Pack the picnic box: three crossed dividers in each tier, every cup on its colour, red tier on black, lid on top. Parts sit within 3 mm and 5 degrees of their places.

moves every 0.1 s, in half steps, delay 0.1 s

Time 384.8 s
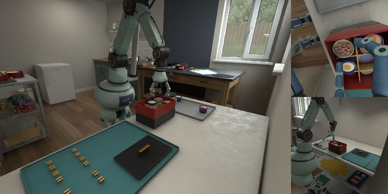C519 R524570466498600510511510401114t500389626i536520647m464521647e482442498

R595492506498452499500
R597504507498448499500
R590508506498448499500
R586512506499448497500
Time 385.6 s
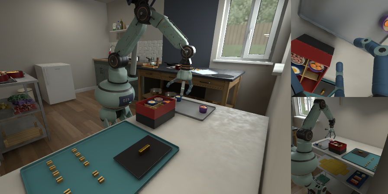C519 R561570469494600505576508435114t500389626i536520647m464521647e503455496

R582524504499448497500
R584528505499448497500
R584534505499450497500
R578538504501458498500
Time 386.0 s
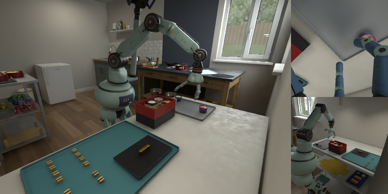C519 R580576470493600502595507471114t500389626i536520647m464521647e515467495

R565540503501466498500
R543540503499476497500
R523534502499484497500
R509520500
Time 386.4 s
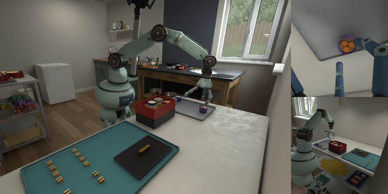C519 R594584471493600501600507497114t500389626i536520647m464521647e525481495

hold
hold
hold
R503512499
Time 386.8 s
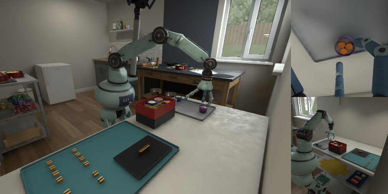C519 R595587471494600501600506500114t500389626i536520647m464521647e526483495

R504526500500498500500
R502532501
R500528500
R500516500
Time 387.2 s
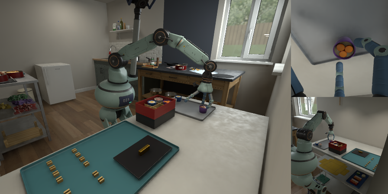C519 R595591471494600501600506501114t500389626i536520647m464521647e527486495

hold
hold
Ri493497500m507496500
hold
hold
